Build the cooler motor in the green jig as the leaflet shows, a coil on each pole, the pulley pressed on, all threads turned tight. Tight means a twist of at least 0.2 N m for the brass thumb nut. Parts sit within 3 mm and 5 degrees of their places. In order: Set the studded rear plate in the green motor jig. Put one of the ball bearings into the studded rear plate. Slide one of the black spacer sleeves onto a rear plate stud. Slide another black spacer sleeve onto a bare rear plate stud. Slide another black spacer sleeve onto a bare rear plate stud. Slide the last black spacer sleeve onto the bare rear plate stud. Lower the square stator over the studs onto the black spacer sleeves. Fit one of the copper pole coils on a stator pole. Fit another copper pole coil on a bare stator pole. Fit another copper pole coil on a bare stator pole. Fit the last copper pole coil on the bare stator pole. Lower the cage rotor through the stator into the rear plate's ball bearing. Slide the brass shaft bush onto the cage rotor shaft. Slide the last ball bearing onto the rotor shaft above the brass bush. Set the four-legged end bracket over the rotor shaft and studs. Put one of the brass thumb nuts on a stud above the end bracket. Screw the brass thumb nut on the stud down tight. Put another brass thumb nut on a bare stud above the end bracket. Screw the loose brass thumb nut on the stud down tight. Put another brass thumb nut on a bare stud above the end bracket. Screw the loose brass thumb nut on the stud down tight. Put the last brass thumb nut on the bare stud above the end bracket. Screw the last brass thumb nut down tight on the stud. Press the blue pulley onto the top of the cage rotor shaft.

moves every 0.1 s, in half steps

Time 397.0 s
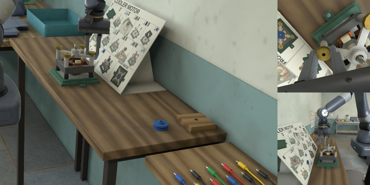C522 R470634657500600500400500498026e430522606

R496498497500610500500
R496498497500586500500
R496498497500544500500
hold
hold
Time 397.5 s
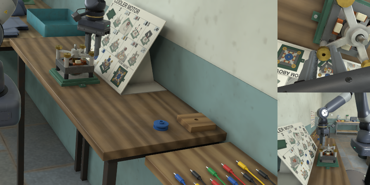C522 R470634657500600499411500546026e430522606

R496498497502498499510
R496498497502498499509
R498498496500500500500
hold
R499500498500492500500
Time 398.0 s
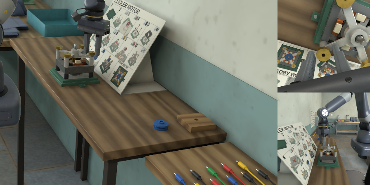C522 R470634657500600500411500545035e430521606

R499500498500454500500
R499500498500412500500
R501498497500394500500
R501498497500388500500
R499498498500388500500
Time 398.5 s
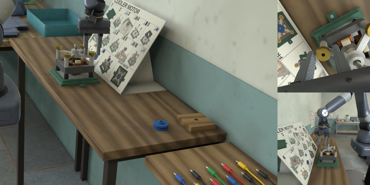C522 R470634657500600500407500462035e430522606

R499498498500388500500
R499498498500390500500
R499498498500390500500
R499500498500390500500
R501500497500390500500
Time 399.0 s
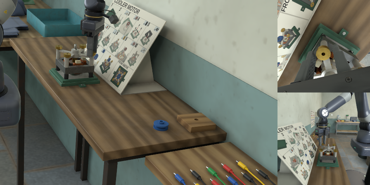C522 R470634657499600500486500401035e430522606

R501498497500390500500
R499498498500390500500
R499498498500390500500
R499498498500392500500
R501498497500390500500
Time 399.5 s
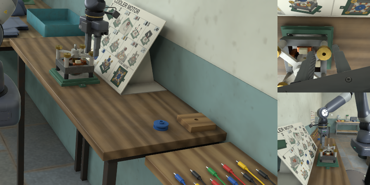C522 R470634657499600500578501437035e430522606

R499498498500388500500
R499500498500388500500
R499500498502390499500
R501498497502390499500
R501498497499390498500
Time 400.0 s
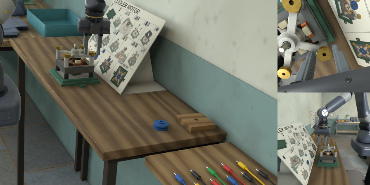C522 R470634657499600500594501535035e430522606

R499498498499388498500
R499498498500388500500
R499498498500388500500
R499500498500388500500
R499500498500388500500
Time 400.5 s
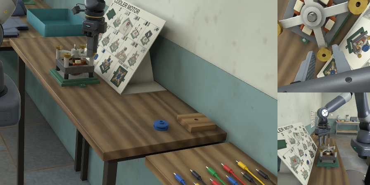C522 R470634658499600500516500599035e430522606

R501498497500388500500
R501498497500390500500
R499498498500398500500
R499498498502436499500
R499498498502478499500
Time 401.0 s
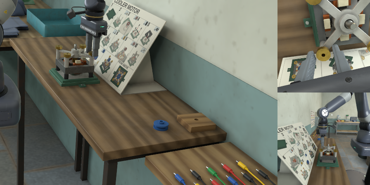C522 R470634658500600500440500580035e430522606

R498498496500496500500
hold
R501500497500500500465
hold
hold
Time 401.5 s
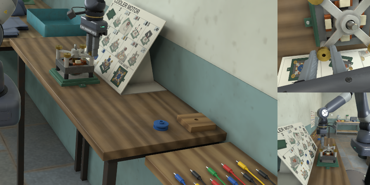C522 R470634657499600500440500580026e430522606

R499498498
R499498498500508500500
R499498498500546500500
R499498498500588500500
R499498498500606500500
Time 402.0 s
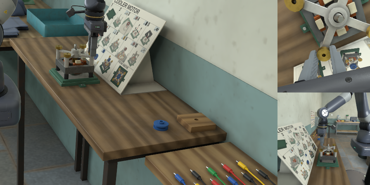C522 R470634657499600500480500598025e430522606

R501498497500612500500
R501498497500610500500
R501498497500610500500
R501498497500612500500
R501498497500612500500
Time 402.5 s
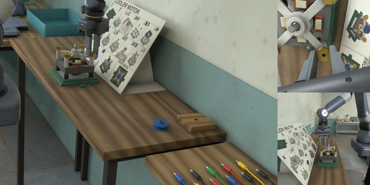C522 R470634658499600500574501567025e430522606

R500498496500612500500
R500498496500612500500
R500498496500610500500
R498498496500610500500
R498498496500612500500
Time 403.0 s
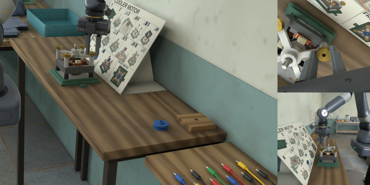C522 R470634658499600500595501470025e430522606

R498498496500612500500
R498498496500610500500
R498498496500610500500
R498498496500610500500
R496498497500610500500
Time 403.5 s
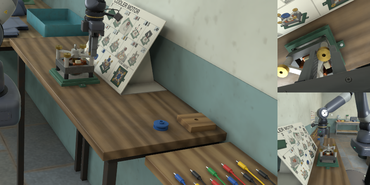C522 R471634657500600500523500403025e430522606

R496498497500612500500
R496498497500612500500
R496498497501612502500
R496498497503610501500
R497498499500612500500
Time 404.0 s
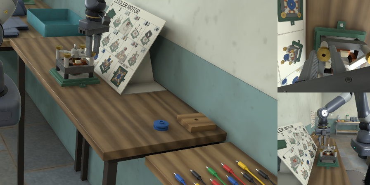C522 R471634657499600500427500432025e430522606

R497498499500612500500
R497498499500610500500
R497498499502612499500
R497498499502610499500
R497498499502602499500
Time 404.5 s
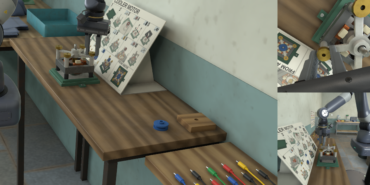C522 R470634657500600500404500527025e430522606

R499498498500564500500
R499498498500524500500
hold
hold
R499498498500500500510
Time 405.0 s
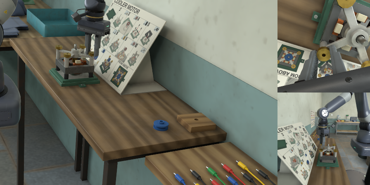C522 R470634657500600500411500545025e430522606

hold
hold
hold
R499498498500492500500
R499498498500456500500
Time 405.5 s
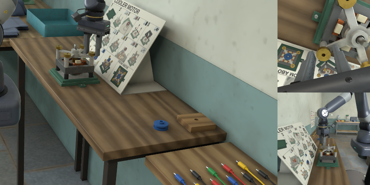C522 R470634657499600499408500539035e430522606

R499498498500418500500
R499500498500402500500
R499500498500396500500
R499498498501394502500
R501498497501396502500
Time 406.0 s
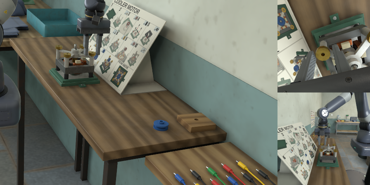C522 R470634657499600500414499450035e430522606

R501498497500396500500
R499500498500394500500
R499498498500394500500
R499498498500396500500
R499498498500396500500
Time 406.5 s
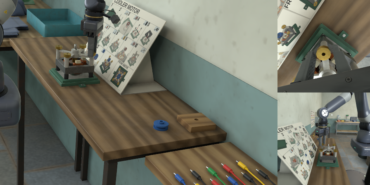C522 R470634657499600499494499400035e430522606

R499500498500396500500
R501500497500394500500
R501498497500396500500
R499498498500396500500
R499498498500394500500
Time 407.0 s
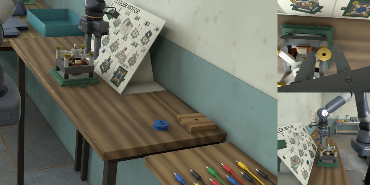C522 R470634658500600500580500441035e430522606

R499498498500396500500
R501498497500398500500
R499498498500394500500
R499500498500396500500
R499500498500396500500
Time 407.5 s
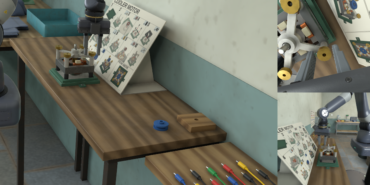C522 R470634658499600500594501534035e430522606

R501498497500396500500
R501498497500396500500
R499498498500394500500
R499498498500398500500
R499498498500404500500
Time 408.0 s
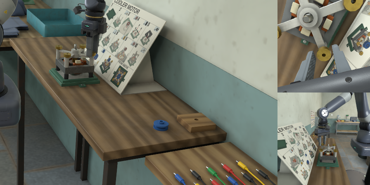C522 R470634658499600500526501597035e430522606

R499498498500438500500
R499500498500478500500
hold
hold
R501498497502500499465
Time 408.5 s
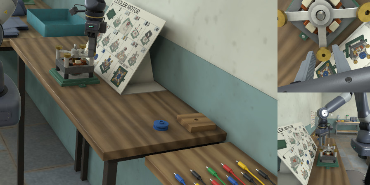C522 R470634658499600499507501600035e430522606

hold
hold
hold
R499498498500508500500
R498498496500544500500
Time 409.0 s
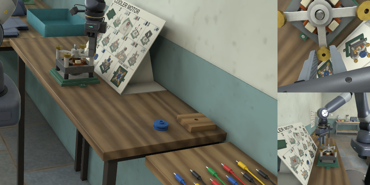C522 R470634657500600500514500599026e430522606

R498498496500582500500
R498498496500598500500
R498498496500602500500
R498498496500602500500
R498498496500602500500
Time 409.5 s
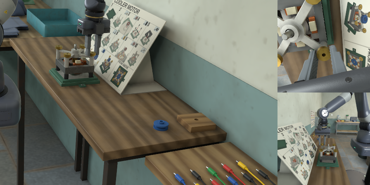C522 R470634657500600500587500549026e430522606

R498498496501604502500
R498498496500602500500
R498498496500602500500
R498498496500602500500
R498498496500604500500
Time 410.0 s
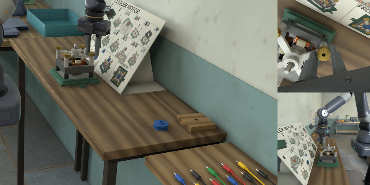C522 R470634657499600500590500456026e430522606

R498496496500604500500
R498498496502602499500
R498498496502602499500
R498496496500604500500
R498496496501604502500
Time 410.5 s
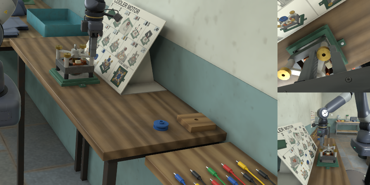C522 R470634657500600500516500401026e430522606

R498496496501600502500
R498496496501604502500
R498496496500604500500
R498496496500604500500
R498496496500604500500
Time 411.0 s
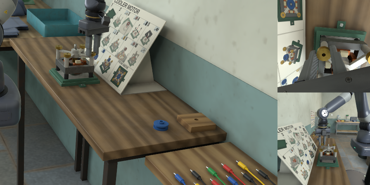C522 R470634657499600500427499431026e430522606

R498496496500596500500
R498496496502558499500
R498498496500522500500
hold
hold
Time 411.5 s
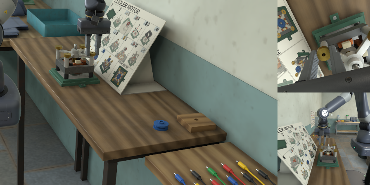C522 R470634657500600500408500461024e430522606

R498498496500528500500
R498498496500554500500
R498498496501542502500
hold
R498498496500504500500
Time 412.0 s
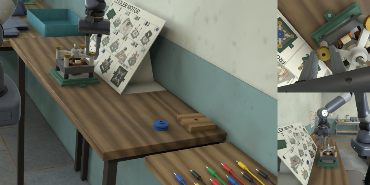C522 R470634657499600500401499485024e430522606

hold
hold
R498498496500530500500
R498498496500556500500
R498498496500544500500
hold
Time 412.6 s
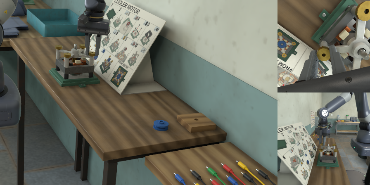C522 R470634657500600500401500511024e430522606

hold
hold
R499498498500504500512
hold
hold
R499498498
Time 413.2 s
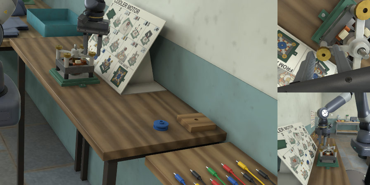C522 R470634657500600500401500512036e430522606

hold
hold
R500480496
R501462490
R512466459
R524482427500498500500
